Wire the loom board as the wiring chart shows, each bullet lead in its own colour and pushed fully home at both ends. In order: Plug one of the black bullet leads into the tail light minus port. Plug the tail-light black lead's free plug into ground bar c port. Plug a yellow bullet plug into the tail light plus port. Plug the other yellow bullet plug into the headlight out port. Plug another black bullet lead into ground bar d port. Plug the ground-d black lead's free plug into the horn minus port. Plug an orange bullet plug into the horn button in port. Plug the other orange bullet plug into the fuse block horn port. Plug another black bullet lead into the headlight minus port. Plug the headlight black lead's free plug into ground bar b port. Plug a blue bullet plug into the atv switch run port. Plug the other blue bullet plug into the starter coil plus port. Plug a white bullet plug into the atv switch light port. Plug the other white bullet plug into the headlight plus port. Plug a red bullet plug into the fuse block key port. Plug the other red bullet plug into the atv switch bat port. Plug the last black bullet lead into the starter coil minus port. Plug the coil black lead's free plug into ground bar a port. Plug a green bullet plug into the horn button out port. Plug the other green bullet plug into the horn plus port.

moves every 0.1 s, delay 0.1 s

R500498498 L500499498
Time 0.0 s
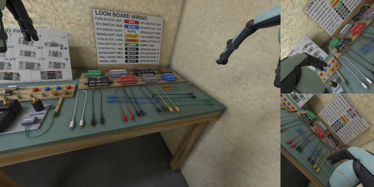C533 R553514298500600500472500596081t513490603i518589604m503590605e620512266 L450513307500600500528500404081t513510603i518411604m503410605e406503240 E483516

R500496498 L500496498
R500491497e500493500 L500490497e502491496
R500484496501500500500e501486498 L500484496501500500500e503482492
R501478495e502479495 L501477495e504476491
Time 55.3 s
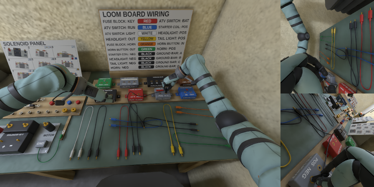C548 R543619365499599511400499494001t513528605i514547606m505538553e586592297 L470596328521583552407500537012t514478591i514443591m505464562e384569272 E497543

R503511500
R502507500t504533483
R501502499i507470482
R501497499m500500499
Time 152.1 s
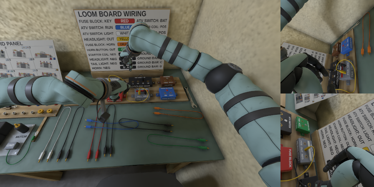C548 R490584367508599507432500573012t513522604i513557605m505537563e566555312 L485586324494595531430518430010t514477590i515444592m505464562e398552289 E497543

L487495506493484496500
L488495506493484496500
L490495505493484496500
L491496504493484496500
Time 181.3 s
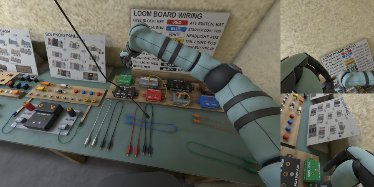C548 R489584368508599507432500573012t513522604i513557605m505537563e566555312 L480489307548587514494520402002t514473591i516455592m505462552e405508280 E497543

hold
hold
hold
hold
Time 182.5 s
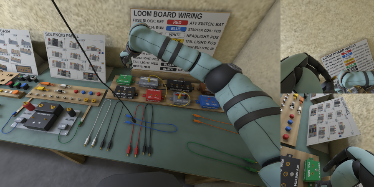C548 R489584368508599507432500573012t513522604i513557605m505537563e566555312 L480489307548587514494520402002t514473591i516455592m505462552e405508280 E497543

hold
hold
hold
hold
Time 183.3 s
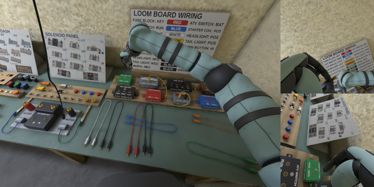C548 R489584368508599507432500573012t513522604i513557605m505537563e566555312 L480489307548587514493520402002t514473591i516455592m505462552e405508280 E497543

hold
hold
hold
hold
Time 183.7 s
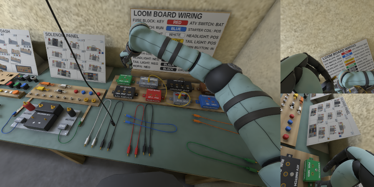C548 R489584368508599507432500573012t513522604i513557605m505537563e566555312 L480489307548587514494520402002t514473591i516455592m505462552e405508280 E497543

R511498498502495504500
R523498497503491508500
R536498497503490510500
R544500497503491509500
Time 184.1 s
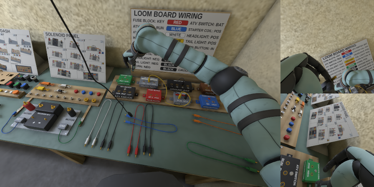C548 R494584367501599510427494568012t513522604i513557605m505537563e574558311 L479489307548586514494520402002t514473591i516455592m505462552e405508280 E497543

R546502497503492508500
R546503496503492508500
R545503496503491508500
R543503497502491508500
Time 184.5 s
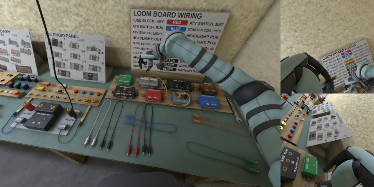C548 R512585366487598515420481557012t513522604i513557605m505537563e593566304 L480489307548587514493520402002t514473591i516455592m505462552e404508280 E497543

R536502498502490509500
R527502498503490509500
R515501499502494506500
R504499499
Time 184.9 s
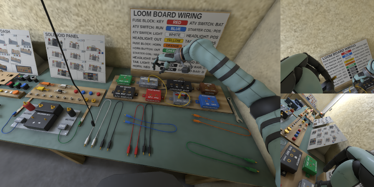C548 R528586366472595516416467544012t513522604i513557605m505537563e604573296 L480489307548587514493520402002t514473591i516455592m505462552e404508280 E497543

R499498499500500500500
hold
hold
hold
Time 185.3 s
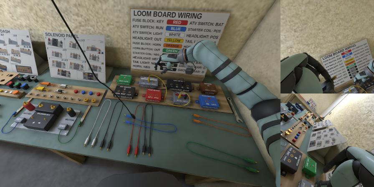C548 R529586366469594516416466543012t513522604i513557605m505537563e605574295 L480489307548587514493520402002t514473591i516455592m505462552e405508280 E497543

R499499498
hold
R499498499
R499498499
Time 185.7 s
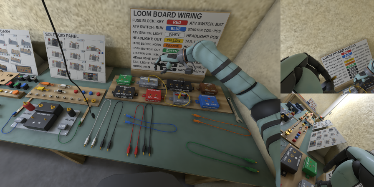C548 R529587366470594516416466543012t513522604i513557605m505537563e605574295 L480489307548587514493520402002t514473591i516455592m505462552e404508280 E497543

hold
hold
hold
hold
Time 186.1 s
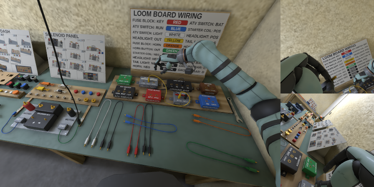C548 R528586366470594516416466543012t513522604i513557605m505537563e605574296 L480489307548587514493520402002t514473591i516455592m505462552e404508280 E497543

hold
hold
L503499499
L520501500
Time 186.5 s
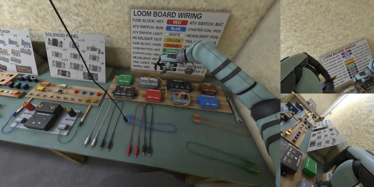C548 R528587366470594516416466543012t513522604i513557605m505537563e605574296 L480489307548587514493520402002t514473591i516455592m505462552e404508280 E497543

L539503501
L548503501e534491516
L549504501e537493516
L548504501e538494514
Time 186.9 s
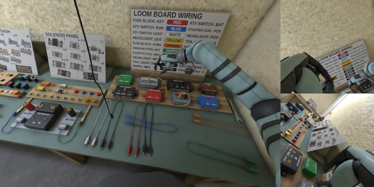C548 R528587366470594516416466543012t513522604i513557605m505537563e605574296 L494490308548587514493520402002t514473591i516455592m505462552e415505285 E497543

L547504501e539495512
L546503501e540496510
L546504501
L547504501
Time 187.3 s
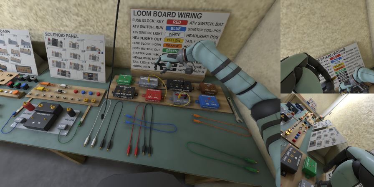C548 R528586366470594516416466543012t513522604i513557605m505537563e605573295 L515492310547587514493519402002t514473591i516455592m505462552e432501289 E497543

L547503501
L547503501e543502502
L546504501e544505501
L546504502
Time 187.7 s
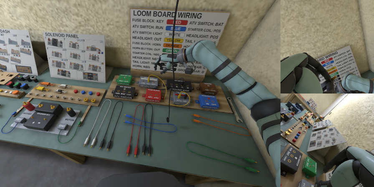C548 R528586366470594516416466543012t513522604i513557605m505537563e605573296 L536495311547587514493519402002t514473591i516455592m505462552e450500290 E497543

L542504502501501499500
L524510500505506502500
L505516499508511506500
L493520501509514507500
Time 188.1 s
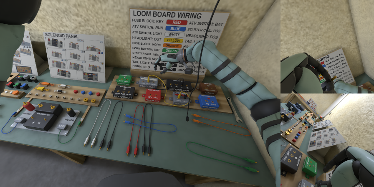C548 R528587366469594516416466543012t513522604i513557605m505537563e604574296 L553498312546588515489522403002t514473591i516455592m505462552e464502289 E497543

L490522502509514507500
L489525502510514507500
L489527502509514508500
L487530502509514508500
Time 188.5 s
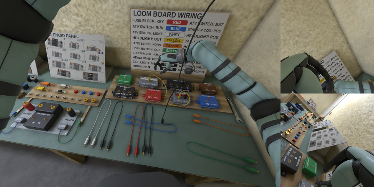C548 R528587366470594516416466543012t513522604i513557605m505537563e605574295 L550509313540590519467533412002t514473591i516455592m505462552e459511296 E497543

L484532503509514508500
L482533504509514508500e480536515
L481534505509513508500e480540513
L480536505509513508500
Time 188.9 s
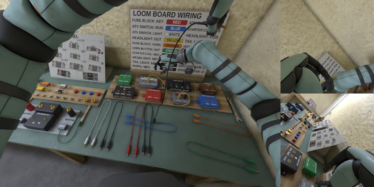C548 R528586366469594516416466543012t513522604i513557605m505537563e604573296 L544523315533591524445539427002t514473591i516455592m505462552e450525303 E497543

L480537505508514509500
L479538505508514509500
L478539505509514508500
L477539505509513508500
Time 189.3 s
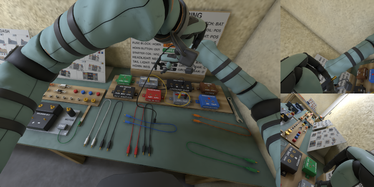C548 R528586366469594516416466543012t513522604i513557605m505537563e605573295 L535540318527591530426540446002t514473591i516455592m505462552e440542306 E497543

L476539506509513508500
L477539506509514508500e474540491
R499498498499499500500 L477539506509514508500e475538488
R496498496494496500500 L477538506509514509500e475533486
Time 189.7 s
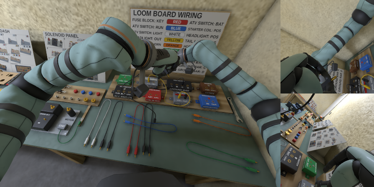C548 R528586366469594516416466543012t513522604i513557605m505537563e605573295 L525558321524589538413537468002t514473591i516455592m505462552e428560304 E497543

R493499494488492501500 L478537505509514509500e475528485
R488500489485491501500 L478537506509513508500
R482500483484490501500 L479536506509513508500
R479501477484490501500 L480534505509514508500
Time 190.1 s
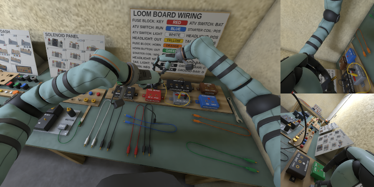C548 R525587363468595498413471539012t513522604i513557605m505537563e601572299 L516576325522586545404528492002t514473591i516455592m505462552e417573297 E497543

R476503473484490501500 L481533504510514508500
R475503472485490501500 L483531504510514508500t503481491i505520482
R474505471485490501500 L484529504509514509500
R475507472484490502500 L486527503509514509500
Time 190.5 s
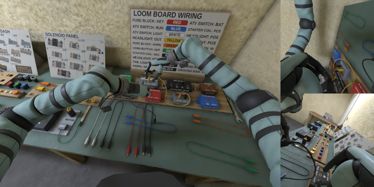C548 R516588351469590471408478532012t513522604i513557605m505537563e595571302 L508591328522582553403516516002t514473591i516455592m505462552e409580290 E497543

R477509474485491502500 L487526502509513508500e493510491
R480513474487492501500 L489527502507510506500
R484514477490494501500 L491528502504506504500
R491508486494497500500 L494517501502503502500
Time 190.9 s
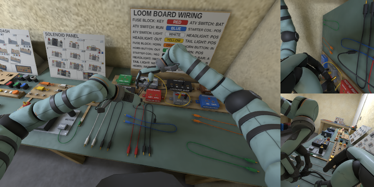C548 R506593339473581448404482523012t513522604i513557605m505537563e587574304 L502603329524577559406502535002t514474591i516456592m505462552e405583286 E497543

R498502494498499500500
hold
hold
hold
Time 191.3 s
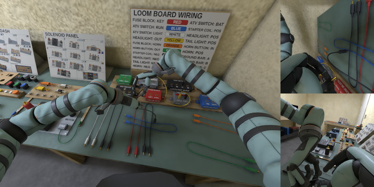C548 R503595335474578443404483521012t513522604i513557605m505537563e586576304 L500608330524577559407500538002t514474591i516456592m505462552e405585284 E497543

hold
hold
hold
R500498499
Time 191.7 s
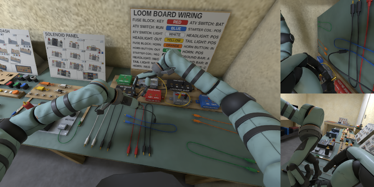C548 R503595335474578443404483521012t513522604i513557605m505537563e586576304 L500608330524577559407500538002t514474591i516456592m505462552e405585284 E497543

hold
R499502498501501502500
R498509496503503505500
R498513494503504505500
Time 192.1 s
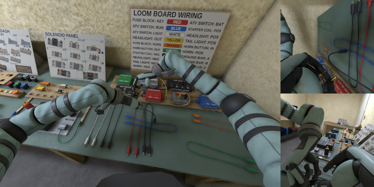C548 R503596335471578444404481522012t513522604i513557605m505537563e586577304 L500608330524577559407500538002t514474591i516456592m505462552e405585284 E497543

R497512494
R496510494
R497508494 L500499499
R498504496
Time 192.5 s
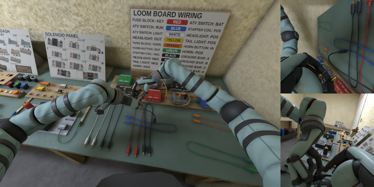C548 R501602333467578446406477524012t513522604i513557605m505537562e587583301 L500608330524577559407500538002t514474591i516456592m505462552e405585284 E497543

R499501497
hold
hold
hold
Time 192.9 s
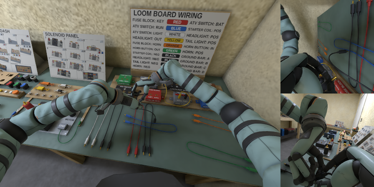C548 R501603332467578446406477524012t513522604i513557605m505537562e588584300 L500608330524577559407500538002t515474591i516456592m505462552e405585284 E497543

Rm500499501
hold
R499498499t500505500i500495500m500500501
R498498498
Rt500505500i500495500
Rt500505500i500495500
Rt500504500i501495500
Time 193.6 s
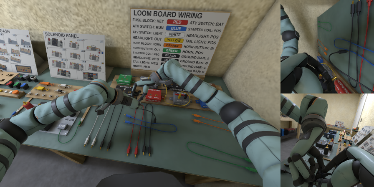C548 R500603332467578446406477524006t513526604i513552605m505536562e587584300 L500608330524577559407500538002t515474591i516456592m505462552e405585284 E497543

Rt500504500i501494500
Rt500505500i500500499
Rt500505499i501493498
Rt501510497i502488496m500500498
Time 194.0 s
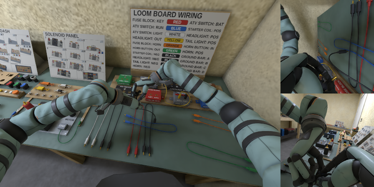C548 R500603332467578446406477524002t513529605i513550606m505536562e587584300 L500608330524577559407500538002t515474591i516456592m505462552e405585284 E497543

Rt501513495i502484495m500500497
hold
Rm500500497
hold
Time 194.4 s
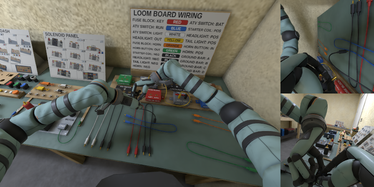C548 R500603332467578446406477524000t513530605i513549606m505537559e587584300 L500608330524577559407500538002t515474591i516456592m505462552e405585284 E497543

Rm500500497
hold
Lt500489496i502511492
Rm500500498 Lt499500500i500501500
Lt500501500i500499500
Lt500502500i499498500
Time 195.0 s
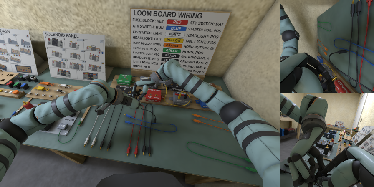C548 R500603332467578446406477524000t513530605i513548606m505537556e587584300 L500608330524577559407500538003t515475592i516456592m505462552e405585284 E497543

Rm500500498 Lt500502499i500498499
Lt500503499i500498499
Lt499508500i499489499m500501504
Rm500501498 Lt499505500i498487499m500501505
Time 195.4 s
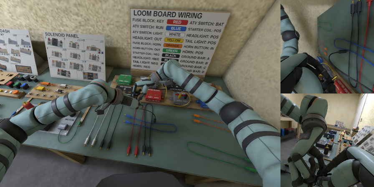C548 R500603332467578446406477524000t513530605i513548606m505537554e587584300 L500608330524577559407500538007t515477591i516453592m505462552e405585284 E497543

Lt500501500i499492500
Lt500496499m500500505
Lm500500505
Li500501500
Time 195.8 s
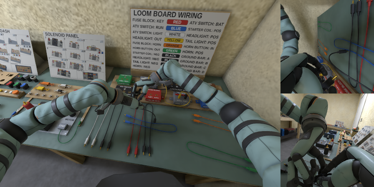C548 R500603332467578446406477524001t513530605i513548606m505538552e587584300 L500608330524577559407500538015t514481591i514442592m505464558e405585284 E497543

Lt500499500m500500503
hold
R503495501501501499500 L498498495
R509487506503503497500 L493496490
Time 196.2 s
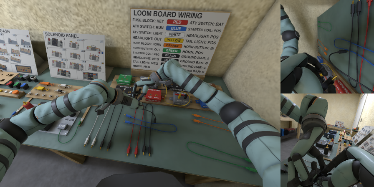C548 R501603332467578446406477524001t513530605i513548606m505538552e587584300 L500608330524577559407500538012t514478590i514443592m505464562e405585284 E497543

R518483512506506494500 L484492487
R527483516508509492500 L473488487
R534485520509511490500 L464484491
R540487523510511490500 L458481498
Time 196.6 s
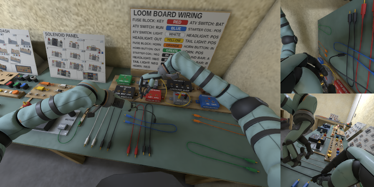C548 R510597339470586458407484533001t513530605i513548606m505538552e594578300 L491605325524577559407500538012t514478590i514443592m505464562e397582280 E497543

R544490524509510490500 L456480505
R546493525508510491500 L456480510
R546496525508510491500 L467484509
R546499524508509491500 L485492504
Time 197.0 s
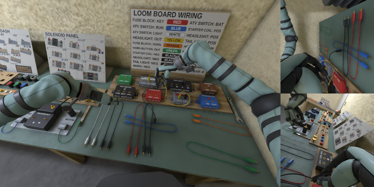C548 R530594351478594474411492546001t513530605i513548606m505538552e604570298 L473597328524577559407500538012t514478590i514443592m505464562e385572270 E497543

R546501524508508491500 L497497501
R546502524508509492500
R545504524508509492500
R545506523508509491500
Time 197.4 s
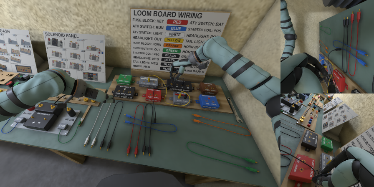C548 R550595363487598488418496557001t513530605i513548606m505538552e610566294 L471596328524577559407500538012t514478590i514443592m505464562e383570269 E497543

R544509522509510490500
R543513522510511490500
R540517521509510491500
R536522519508508491500
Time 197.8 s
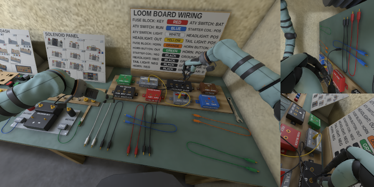C548 R570600374500600501427499568001t513530605i513548606m505538552e614566291 L471596328524577559407500538012t514478590i514443592m505464562e383570269 E497543

R528526515506506493500
R518528509
R508522504
R502510500
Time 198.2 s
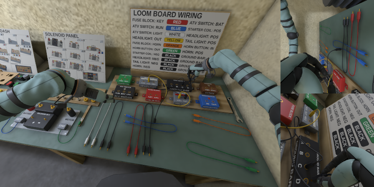C548 R581612380508599507432500573001t513530605i513548606m505538552e613570290 L471596328524577559407500538012t514478590i514443592m505464562e383570269 E497543

hold
hold
R500498499
hold
hold
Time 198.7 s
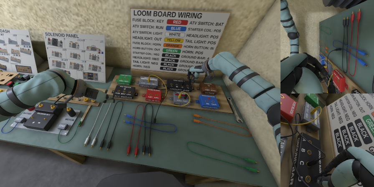C548 R582614380508599508432500573001t513530605i513548606m505538552e613571290 L471596328524577559407500538012t514478590i514443592m505464562e383570269 E497543

hold
R497502499
R495505499
R496505499
R498503499
